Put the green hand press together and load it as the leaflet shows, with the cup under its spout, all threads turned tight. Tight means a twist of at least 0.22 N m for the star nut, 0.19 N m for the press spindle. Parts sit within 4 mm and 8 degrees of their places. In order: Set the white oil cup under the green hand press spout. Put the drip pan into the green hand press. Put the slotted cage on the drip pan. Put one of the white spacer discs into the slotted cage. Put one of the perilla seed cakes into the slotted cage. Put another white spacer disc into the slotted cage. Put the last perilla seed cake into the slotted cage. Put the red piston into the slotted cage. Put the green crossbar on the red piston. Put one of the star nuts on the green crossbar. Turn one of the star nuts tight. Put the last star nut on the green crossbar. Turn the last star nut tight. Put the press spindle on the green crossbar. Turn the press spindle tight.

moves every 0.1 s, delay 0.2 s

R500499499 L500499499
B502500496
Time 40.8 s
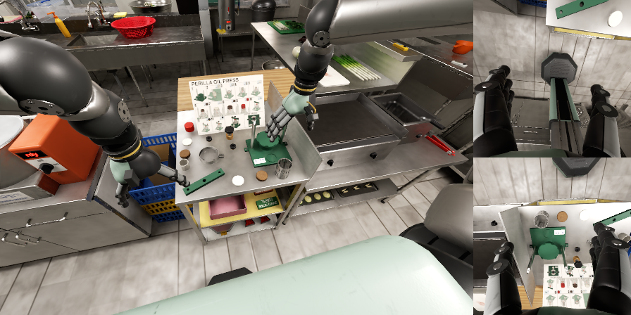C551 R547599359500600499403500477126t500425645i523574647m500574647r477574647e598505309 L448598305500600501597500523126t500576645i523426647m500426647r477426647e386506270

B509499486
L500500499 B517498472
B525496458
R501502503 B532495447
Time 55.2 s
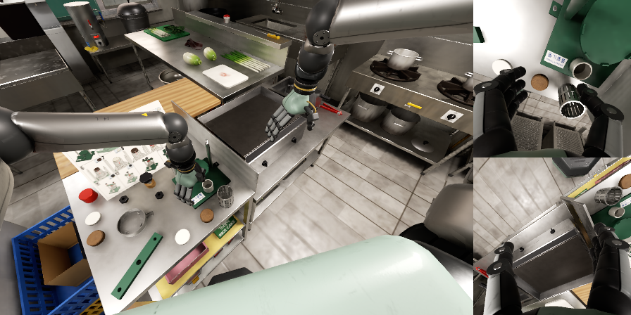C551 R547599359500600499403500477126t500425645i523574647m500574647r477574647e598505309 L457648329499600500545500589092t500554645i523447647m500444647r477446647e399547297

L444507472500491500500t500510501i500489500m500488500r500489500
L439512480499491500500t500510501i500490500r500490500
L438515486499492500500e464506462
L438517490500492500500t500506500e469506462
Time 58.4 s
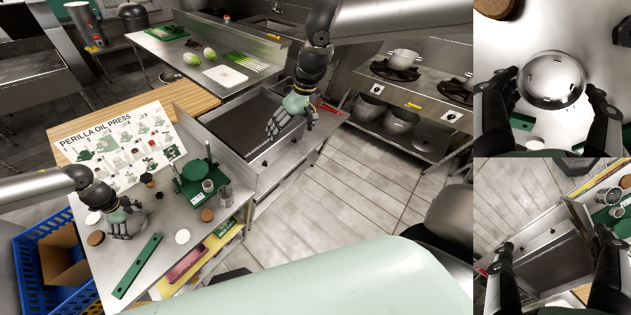C551 R547599359500600499403500477126t500425645i523574647m500574647r477574647e598505309 L394675312499600500511500599105t500562645i523442647m500439647r477442647e365559261

Lt500500501i500501500m500503500r500501500
Lt500489502i500505501m500509501r500504501
Lt500479502i500511501m500514501r500510501
Lt500477502i500512501m500513502r500512501
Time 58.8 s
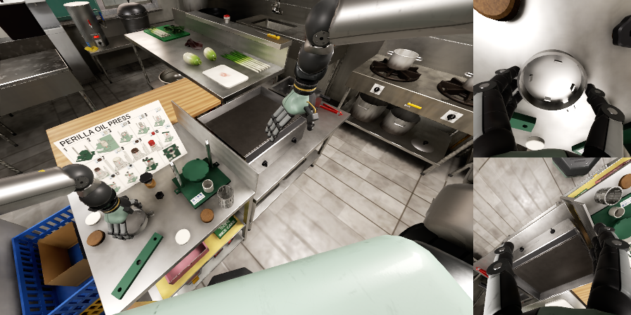C551 R547599359500600499403500477126t500425645i523574647m500574647r477574647e598505309 L394675312499600500511500599105t500562646i523443647m500440647r477444647e365559261

L500496500t500477500i500514500m500515501r500514500
L500493500i500514500
L501487499t500477500m500515501
L501482499t500476501m500514501r500512500
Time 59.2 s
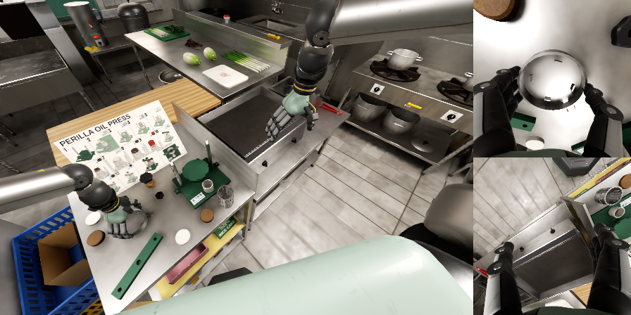C551 R547599359500600499403500477126t500425645i523574647m500574647r477574647e598505309 L394674312499600500511500599102t500561646i523445647m500441647r477446647e365558261

L501480499
L501483499
L500490499
hold
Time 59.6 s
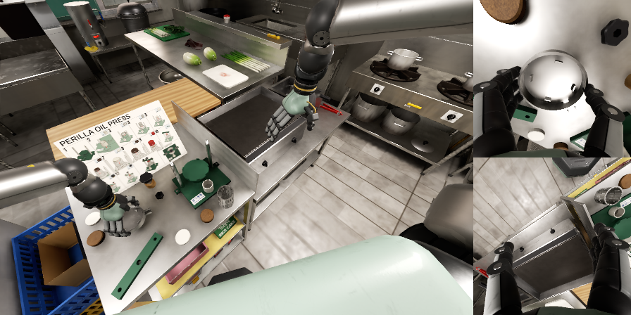C551 R547599359500600499403500477126t500425645i523574647m500574647r477574647e598505309 L394667312499600500511500599102t500561645i523445647m500441647r477447647e363555259

hold
hold
L501492499
L501483499
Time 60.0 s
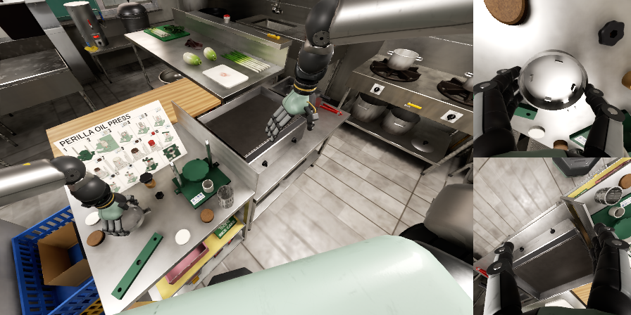C551 R547599359500600499403500477126t500425645i523574647m500574647r477574647e598505309 L394666312500600500511500599102t500562645i523445647m500441647r477447647e363555258

L501468500
L501456500e498479494
L504446502500502500500
L508440507500505500500
